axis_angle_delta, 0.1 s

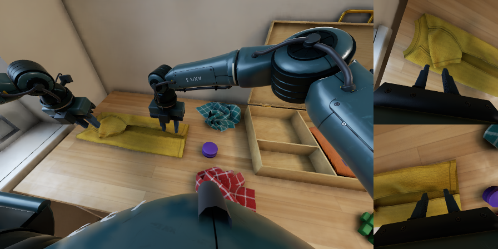R 458 124 780, 4 -1 -100, -3 -100 1, 38. L 399 394 824, 25 2 -97, 14 -99 2, 32. Base. Head 8 46. Camera 109 11 1175, 69 10 -72, 14 -99 0

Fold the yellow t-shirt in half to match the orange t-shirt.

right position: 1.0 1.9 1.5; rotation: 0.14 -0.99 0.00 1.0; gripper: 3.4
left position: 0.0 1.7 -0.5; rotation: 0.02 -0.83 -0.55 5.4
base: 0.0 0.0 0.0
head: 0.1 0.0
